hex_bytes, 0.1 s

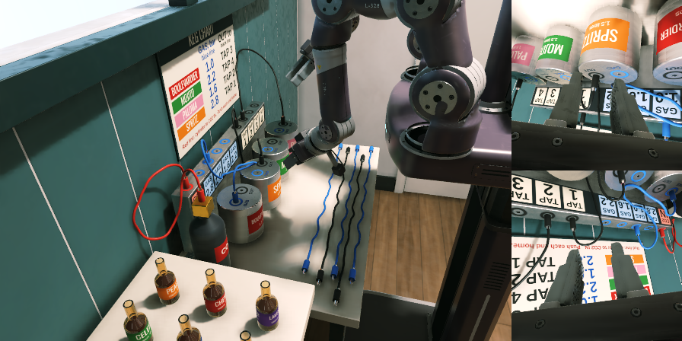R 91 381 1113, -71 67 -20, 27 0 -96, 34. L 71 541 891, -39 72 57, -80 3 -59, 34. Base. Camera 740, -4 54 84, 100 7 0

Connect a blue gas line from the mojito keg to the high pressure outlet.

87E7E66ED8198427FBA2E8D084C7F684F92D808A2E800800800
